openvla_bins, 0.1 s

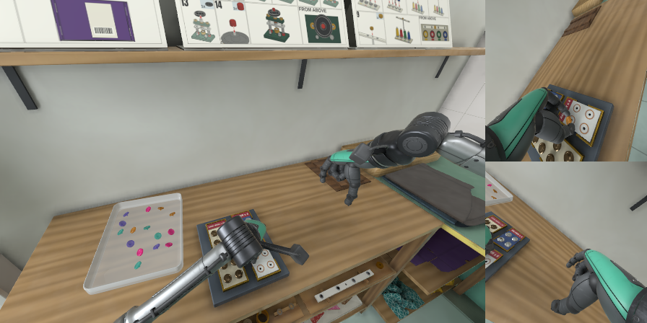R 237 70 489, 0 84 54, -36 -51 78, 49, tips 15 3 125, 15 91 125, 6 43 74, -10 40 66, -22 39 60. L 32 244 505, -1 84 54, -25 52 -82, 6, tips 15 -31 124, 16 -61 126, 6 -44 70, -10 -41 62, -22 -40 56. Base. Head -6 26. Camera 522, 1 -84 -54

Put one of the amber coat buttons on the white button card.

128 128 128 128 128 128 132 128 128 128 128 128 128 128 128 128 128 128 128 128 128 128 128 128 128 128 128 128 0 128 128 128 128 128 128 128 128 128 128 128 128 128 128 128 128 128 128 128 128
